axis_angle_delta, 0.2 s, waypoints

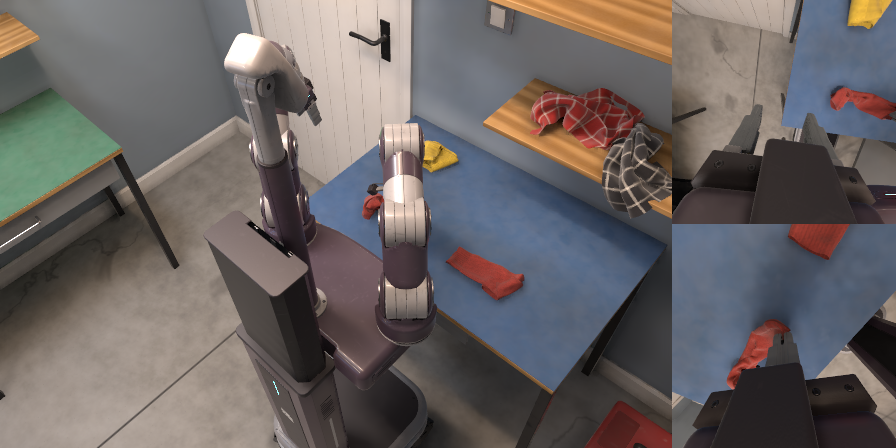R 370 56 849, 13 -7 -99, -76 -64 -6, 2. L 360 437 1039, 26 -1 -96, 0 -100 1, 60. Base. Camera -427 -601 2066, 41 51 -76, 71 -70 -9

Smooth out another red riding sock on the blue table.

right position: 0.1 0.1 0.5; gripper: 0.1
left position: 0.0 0.0 0.0; rotation: 0.90 -0.43 0.05 0.1
